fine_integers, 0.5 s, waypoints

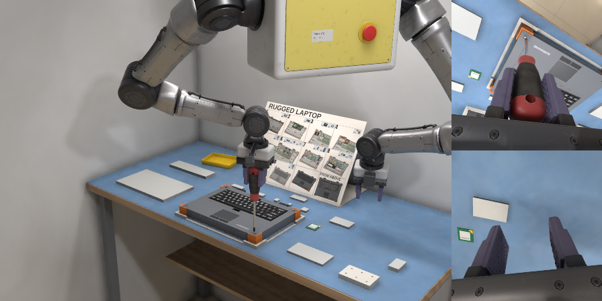R 172 -281 118, 14 -11 -98, -62 -79 0, 52. L 207 78 204, 0 2 -100, 66 75 2, 31. Base. Camera -1154 623 829, 89 -30 -34, -32 -95 -1
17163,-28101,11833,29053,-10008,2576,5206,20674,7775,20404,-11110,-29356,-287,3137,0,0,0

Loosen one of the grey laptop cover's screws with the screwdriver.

17132,-28112,11865,29048,-10004,2580,5205,20554,7671,20012,7504,-30534,-62,0,-10,-9,3
